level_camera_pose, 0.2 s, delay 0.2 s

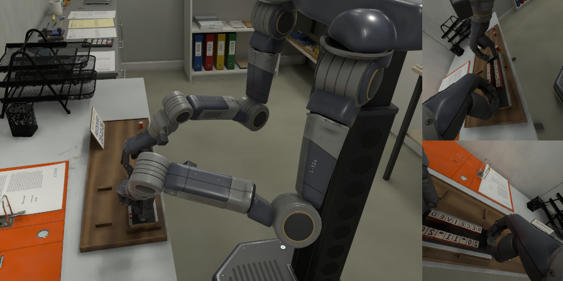R -187 663 866, 0 100 0, -100 0 3, 15, tips 13 32 124, 25 61 125, 6 63 125, -10 42 56, -22 41 52. L -147 657 690, 0 100 0, 48 1 -88, 9, tips 18 -37 123, 23 -59 124, 5 -62 125, -10 -41 58, -22 -41 53. Base. Camera 1461, 2 54 84, 100 -4 0
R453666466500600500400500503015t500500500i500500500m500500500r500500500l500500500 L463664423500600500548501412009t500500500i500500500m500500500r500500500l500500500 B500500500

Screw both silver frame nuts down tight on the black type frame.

R453666466500600500400500507000t510530487i497486494m499484493l500501499 L464665423500600500549500413035t496517501i501489502m501492501r500501506l500502506
